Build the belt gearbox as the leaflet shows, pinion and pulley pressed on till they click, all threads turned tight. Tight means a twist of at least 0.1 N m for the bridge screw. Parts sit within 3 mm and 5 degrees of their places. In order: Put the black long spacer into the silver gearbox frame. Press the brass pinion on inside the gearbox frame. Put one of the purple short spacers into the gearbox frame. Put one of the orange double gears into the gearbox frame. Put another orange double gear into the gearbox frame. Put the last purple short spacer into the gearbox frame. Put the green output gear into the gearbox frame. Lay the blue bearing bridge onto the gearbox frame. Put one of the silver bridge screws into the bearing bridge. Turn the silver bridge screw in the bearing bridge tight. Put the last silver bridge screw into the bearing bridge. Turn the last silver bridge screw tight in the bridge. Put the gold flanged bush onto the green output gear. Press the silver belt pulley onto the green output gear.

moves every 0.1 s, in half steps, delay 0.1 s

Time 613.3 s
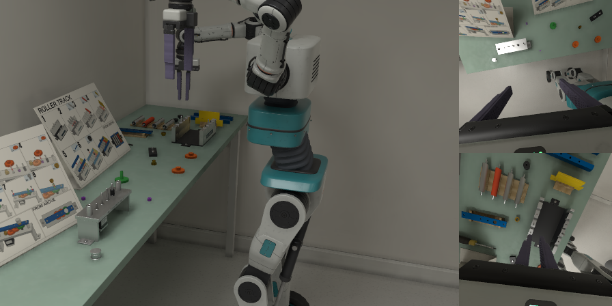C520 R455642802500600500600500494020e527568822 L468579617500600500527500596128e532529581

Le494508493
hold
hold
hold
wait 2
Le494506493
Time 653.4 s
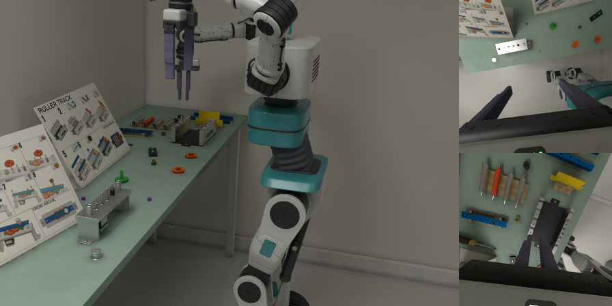C520 R455642802500600500600500494020e528568822 L468579618500600500527500596128e529533579

Le495504496
hold
hold
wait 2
Le495506496
hold
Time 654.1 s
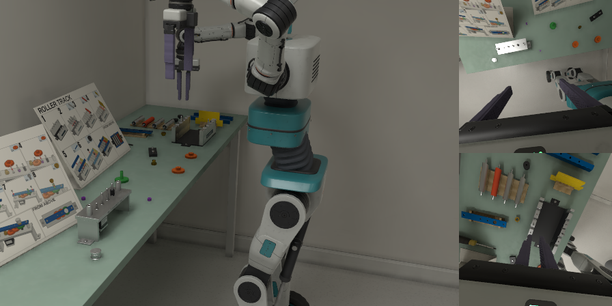C520 R455642802500600500600500494020e527568822 L469579618500600500527500596128e529533578

hold
hold
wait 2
Le516480515
Le527468525
Le522476521
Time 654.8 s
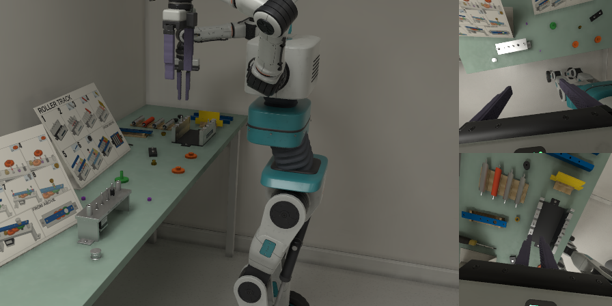C520 R455642802500600500600500494020e528568822 L468579617500600500527500596128e529532579

hold
hold
hold
hold
Le496506494
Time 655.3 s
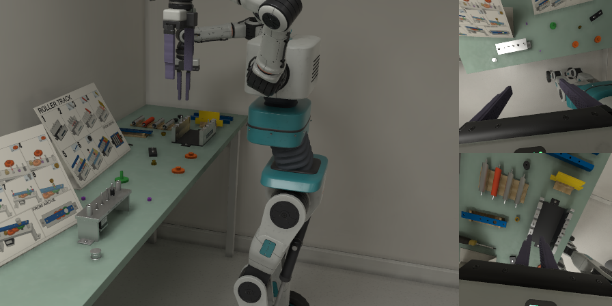C520 R455642802500600500600500494020e527568822 L468579617500600500527500596128e532529582

hold
hold
hold
hold
Le493506495
hold
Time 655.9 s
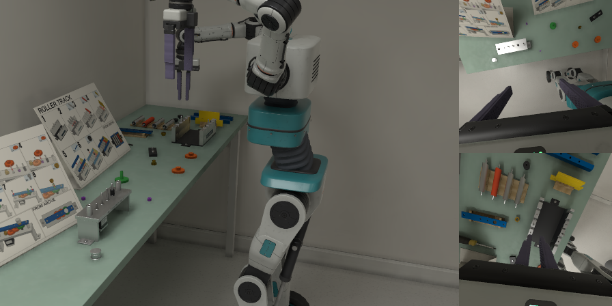C520 R455642802500600500600500494020e527568822 L469579618500600500527500596128e531530581

Le492508493
hold
hold
hold
hold
Le494508493
